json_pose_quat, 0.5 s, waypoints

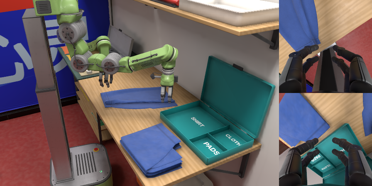R 515 -454 230, 0 0 -100, 47 88 0, 36, tips 18 -26 147, 18 26 147, -18 26 147, -18 -26 147. L 242 -139 211, 0 0 -100, -47 -88 0, 36, tips 18 26 147, 18 -26 147, -18 -26 147, -18 26 147. Base. Camera 44 -1552 920, 24 84 -48, 96 -29 -1
{"right": {"position": [0.515, -0.454, 0.230], "rotation": [0.001, 0.243, 0.970, 0.000], "gripper": 0.036, "thumb": [0.018, -0.026, 0.147], "index": [0.018, 0.026, 0.147], "middle": [-0.018, 0.026, 0.147], "ring": [-0.018, -0.026, 0.147]}, "left": {"position": [0.242, -0.139, 0.211], "rotation": [0.000, -0.970, 0.243, 0.001], "gripper": 0.036, "thumb": [0.018, 0.026, 0.147], "index": [0.018, -0.026, 0.147], "middle": [-0.018, -0.026, 0.147], "ring": [-0.018, 0.026, 0.147]}, "base": [0.000, 0.000, 0.000]}

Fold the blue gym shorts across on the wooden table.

{"right": {"position": [0.519, -0.425, 0.229], "rotation": [0.000, 0.194, 0.981, 0.000], "gripper": 0.040, "thumb": [0.019, -0.028, 0.147], "index": [0.018, 0.029, 0.147], "middle": [-0.018, 0.028, 0.147], "ring": [-0.018, -0.029, 0.147]}, "left": {"position": [0.246, -0.119, 0.211], "rotation": [0.000, -0.982, 0.189, 0.002], "index": [0.018, -0.026, 0.146]}}
